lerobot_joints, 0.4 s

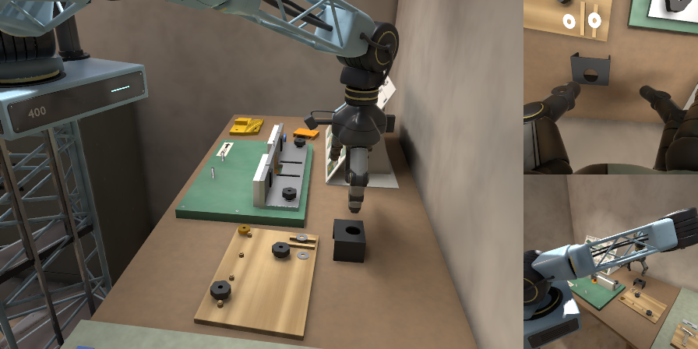R joints 23 73 70 98 -74 68 -46, 710 243 127, 0 1 -100, -42 91 1, 92, tips 0 -59 176, 30 124 157, 0 56 178, -30 123 159. Torso joints 586. Base. Camera 943 -490 518, -47 77 -44, 86 52 -1
{"j1.pos": 22.9, "j2.pos": 72.7, "j3.pos": 70.1, "j4.pos": 98.2, "j5.pos": -74.3, "j6.pos": 68.4, "j7.pos": -45.9, "grip.pos": 60, "thumb_x.pos": 0.0, "thumb_y.pos": -58.9, "thumb_z.pos": 175.9, "index_x.pos": 30.3, "index_y.pos": 124.4, "index_z.pos": 157.0, "middle_x.pos": 0.0, "middle_y.pos": 56.2, "middle_z.pos": 178.0, "ring_x.pos": -30.3, "ring_y.pos": 122.7, "ring_z.pos": 158.9, "t1.pos": 585.9, "forward.pos": 0.0, "left.pos": 0.0, "turn_left.pos": 0.0}

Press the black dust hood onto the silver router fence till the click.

{"j1.pos": 24.4, "j2.pos": 75.1, "j3.pos": 67.0, "j4.pos": 96.8, "j5.pos": -76.9, "j6.pos": 65.9, "j7.pos": -40.9, "grip.pos": 60, "thumb_x.pos": 0.0, "thumb_y.pos": -59.0, "thumb_z.pos": 176.3, "index_x.pos": 30.3, "index_y.pos": 124.5, "index_z.pos": 156.9, "middle_x.pos": 0.0, "middle_y.pos": 57.0, "middle_z.pos": 178.6, "ring_x.pos": -30.3, "ring_y.pos": 124.3, "ring_z.pos": 157.3, "t1.pos": 587.0, "forward.pos": 0.0, "left.pos": 0.0, "turn_left.pos": 0.0}
